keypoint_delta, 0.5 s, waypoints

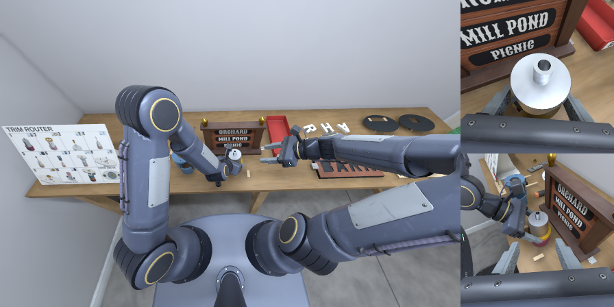R 142 512 339, -73 62 29, 37 0 93, 60. L 19 658 389, 31 72 62, 90 0 -44, 82. Base. Head -3 56. Camera 729, 0 83 55, 100 0 0

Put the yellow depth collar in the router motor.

R500501500500499500501499500 L500506499515499494483498510 B500500500
